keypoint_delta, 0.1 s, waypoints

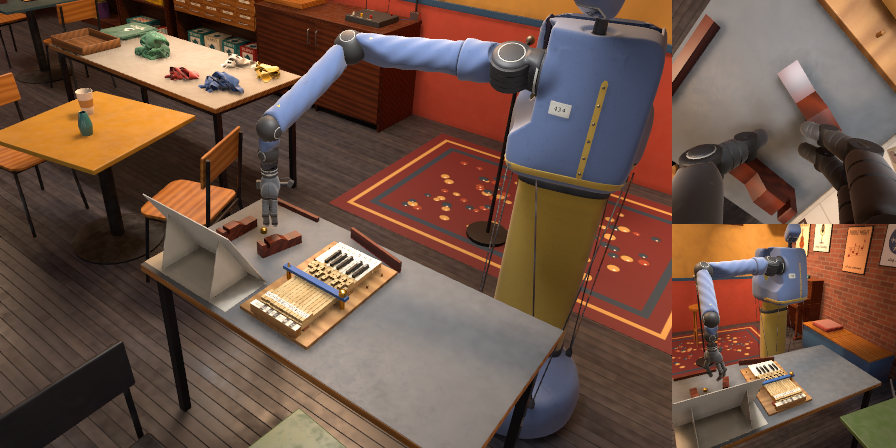R -212 1187 1850, 0 100 0, 1 0 -100, 40, tips 0 -32 176, 15 31 178, -15 30 178. Base. Camera 1293, 1 55 84, 100 -2 0

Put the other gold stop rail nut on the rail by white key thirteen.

R473504540493500495507500505t500500500i500500500m500500500 B500500500
